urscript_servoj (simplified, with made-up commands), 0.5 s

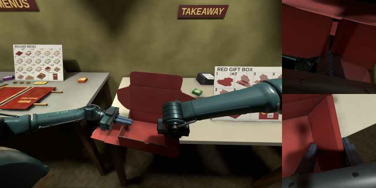R joints 108 10 -117 110 -102 73 -84, 428 -28 44, 37 -13 -92, 7 -98 17, 50. L joints 49 68 -75 98 -10 55 -112, 418 175 69, 7 -99 -9, 100 7 1, 3. Torso joints 307. Base. Head 17 34. Camera 113 25 454, 80 24 -56, 29 -96 0
right: servoj([1.8897, 0.1829, -2.0432, 1.9230, -1.7833, 1.2728, -1.4685])
right: rq_move(138)
left: servoj([0.8589, 1.1856, -1.3063, 1.7047, -0.1802, 0.9636, -1.9543])
left: rq_move(248)
set_torso([0.307])
set_base([0.000, 0.000, 0.0000])
set_head([0.2934, 0.5909])

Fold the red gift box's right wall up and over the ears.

right: servoj([1.8820, 0.2438, -2.1303, 2.0681, -2.1352, 1.2121, -1.2293])
right: rq_move(195)
left: servoj([0.8563, 1.2203, -1.2980, 1.7251, -0.1725, 0.9702, -1.9487])
left: rq_move(224)
set_base([0.000, 0.000, 0.0002])
